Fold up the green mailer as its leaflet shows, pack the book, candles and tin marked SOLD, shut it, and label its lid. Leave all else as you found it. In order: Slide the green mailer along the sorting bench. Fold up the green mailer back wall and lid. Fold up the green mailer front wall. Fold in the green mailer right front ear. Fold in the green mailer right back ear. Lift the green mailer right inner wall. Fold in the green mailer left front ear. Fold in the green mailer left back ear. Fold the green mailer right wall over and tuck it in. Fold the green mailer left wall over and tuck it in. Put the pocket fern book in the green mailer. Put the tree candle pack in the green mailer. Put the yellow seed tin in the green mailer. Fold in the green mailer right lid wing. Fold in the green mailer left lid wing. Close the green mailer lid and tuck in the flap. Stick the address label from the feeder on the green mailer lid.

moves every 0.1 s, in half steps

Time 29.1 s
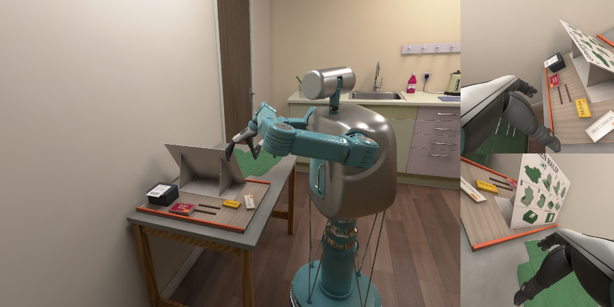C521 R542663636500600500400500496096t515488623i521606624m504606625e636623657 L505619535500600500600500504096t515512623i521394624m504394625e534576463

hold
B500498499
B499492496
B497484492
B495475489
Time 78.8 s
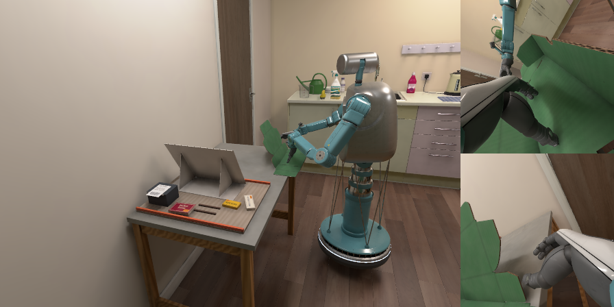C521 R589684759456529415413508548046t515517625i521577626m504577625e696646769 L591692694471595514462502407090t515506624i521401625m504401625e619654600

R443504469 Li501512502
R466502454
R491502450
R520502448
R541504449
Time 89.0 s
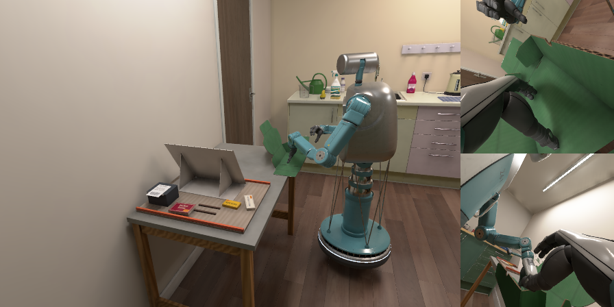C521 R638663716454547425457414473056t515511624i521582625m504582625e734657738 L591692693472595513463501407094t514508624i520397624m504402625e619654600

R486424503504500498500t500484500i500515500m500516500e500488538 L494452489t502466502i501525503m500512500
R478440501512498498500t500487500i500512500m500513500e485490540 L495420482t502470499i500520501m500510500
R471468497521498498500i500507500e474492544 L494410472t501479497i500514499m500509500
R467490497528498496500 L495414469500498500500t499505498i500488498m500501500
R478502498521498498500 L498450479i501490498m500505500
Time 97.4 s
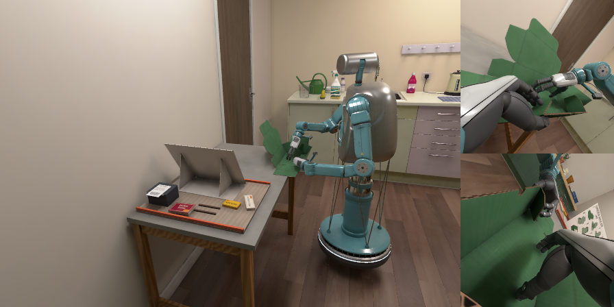C521 R595692704471595512457498410091t515494624i521600625m504599625e680655750 L607684667552526582585500447031t515474625i521435626m504423626e661659576

Rt506505502 L494500523500508500500t501496498
Ri502500501 L496500522500508500500t501492498i500507499m500507499
L496500522500508500500t501492499
L494502523500508500500t501492499
Rt504502501i501501500 L493502522500506500500t501492498i500504499m500503500
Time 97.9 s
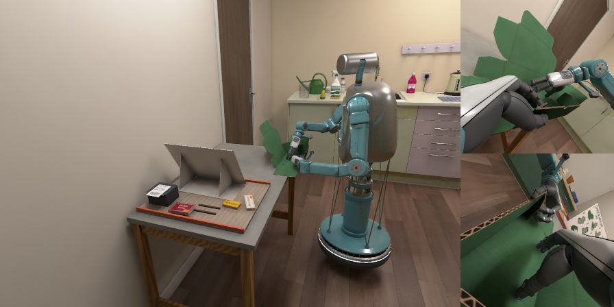C521 R595692704471595512457498410090t515494625i521599626m504599625e681655751 L607684673558526578580500440019t515469623i521440624m504430624e655661579

Rt501504501i500498500m500498500 L496500514t501491498i499505499m500504500
Rt501508502i500495501m500497501 Lt501491498
Rt501512502i500493501m500496500 Lt501491498i500505499m500503500
Rt502511502 Lt501490497i500506498m500503499
Rt502510502i501494501 L496502497t501492498i500505499
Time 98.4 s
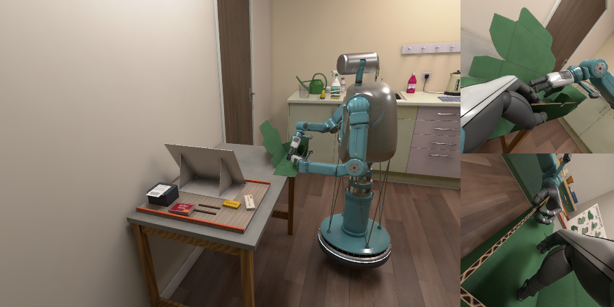C521 R595692703471595511457498410088t513494625i519599626m504595625e681655750 L607684674559526577580500439012t515465623i521443624m504434624e654661580

L484502470t500497499i500501499m500499500
Rt502508501i501495501m500501500 L470502439t500501500i500499500m500497501
Rt503506501i502496501m500502500 L462502421t500502500i500498500m500496501
Rt503505501 L460502422t500503500i500497500m500497500
Rt503504501i502497500m500502500 L445502436499492498500t500502500i500497500m500497500
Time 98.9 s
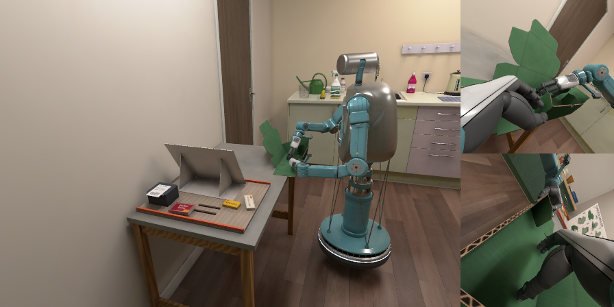C521 R595692703471595512457498410089t513494624i519600626m504596625e681655750 L600684659558526577580500440016t515467623i521441624m504432624e652658574

Rt502503501i502498500 L429502452497484495500t500509501i500489501m500493501
L416502466494478494500t500514501i500484501m500489501
Rt502502501 L410502476494476494500t500513501m500492501
Rm500501500 L407502491495478496500i500492500m500497500
Ri502499500 L404504504496480497500t500504500
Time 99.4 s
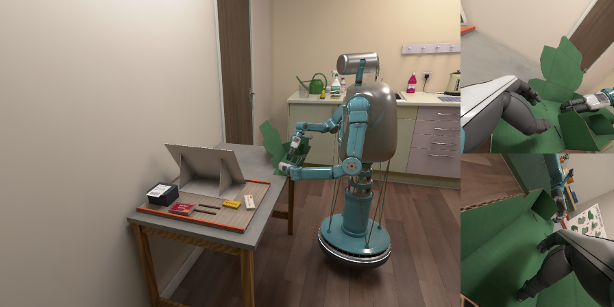C521 R595692703471595511457497410090t513493624i519599625m504598625e681655750 L578684651544526586589495455043t515481624i521424625m504422625e644657575

Rt503503501i502498501 L406502514495480498500
Rt503505501i502497501 L406502519495482498500
Rm500499500 L409502526495486498500
Rt503506501i502496501 L414502530496490500500
L420502536
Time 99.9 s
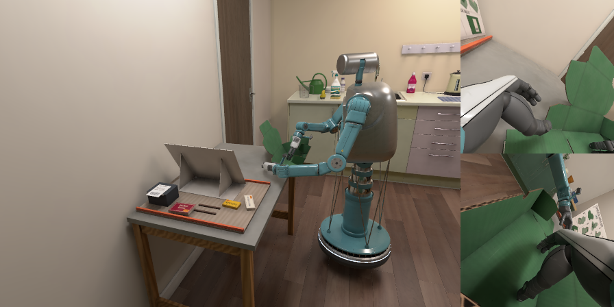C521 R595692703471595511457498410090t513493624i519600625m504598625e681655750 L553684656533529590594492468045t515483624i521423625m504422625e627656585

Rt502505501i502497501 L428502543
Rt502504501i502498501m500501500 L457502555
Rt502503501 L487502561
L515502553
Rt502502500i502499500 L532502539
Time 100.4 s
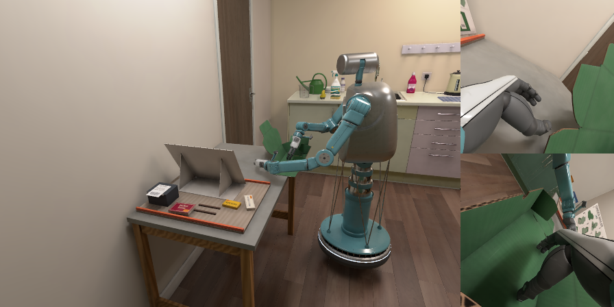C521 R595692703471595511457498410091t513493624i519600625m504598625e681655750 L545684669532529590595492468045t515483624i521423625m504422625e618653597

Ri502498500 L552504517e546522471
Rt502504501 L566504505t499501500
Rt503504501 L567500511
L560500527
Rt503503501i502499501 L545502546t500502501
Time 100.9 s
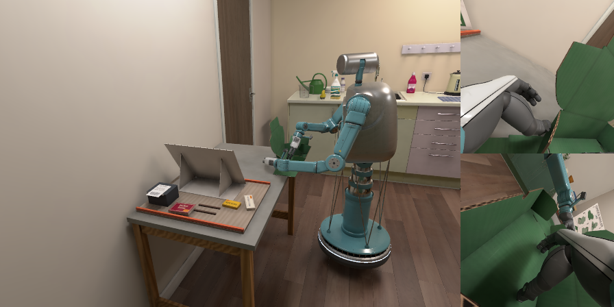C521 R595692703471595511457498410091t513493624i519600625m504598625e681655750 L559684673532530590595492469044t514482624i521423625m504422625e631659590

L532504555t501503501
L517504541t501504501
Lt502502500
Rm500501500 L497502504
hold
